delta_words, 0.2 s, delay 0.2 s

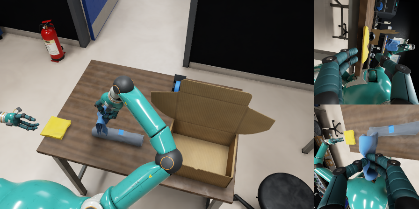R -217 875 605, -44 89 12, 85 46 -25, 0, tips 0 -5 142, 12 8 145, -12 9 145. L -658 1162 736, 99 11 -13, 12 -99 5, 41, tips 0 30 146, 12 -29 147, -12 -29 147. Base. Camera 1184, 1 80 60, 100 -1 0

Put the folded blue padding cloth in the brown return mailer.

R right 0t500516491i500485492m500484492 L right 4 down 12 away 3 tipaway 3 cw 3 tipright 3 close 1t500500500i500500500m500501500 B500500500
